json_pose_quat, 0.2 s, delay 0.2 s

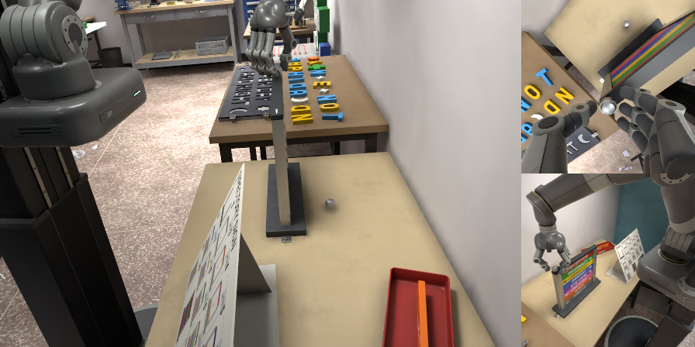R 435 397 340, 0 0 -100, -59 -81 0, 37, tips 0 -31 176, 30 29 178, 0 29 178, -30 28 178. Base. Camera 607 -716 623, -19 86 -48, 98 17 -9
{"arm": {"position": [0.435, 0.397, 0.340], "rotation": [0.002, -0.950, 0.312, 0.000], "gripper": 0.037, "thumb": [0.000, -0.031, 0.176], "index": [0.030, 0.029, 0.178], "middle": [0.000, 0.029, 0.178], "ring": [-0.030, 0.028, 0.178]}, "base": [0.000, 0.000, 0.000]}

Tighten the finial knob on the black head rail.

{"arm": {"position": [0.435, 0.397, 0.343], "rotation": [0.001, -0.997, -0.075, 0.000], "gripper": 0.038, "thumb": [0.000, -0.032, 0.176], "ring": [-0.030, 0.029, 0.178]}}
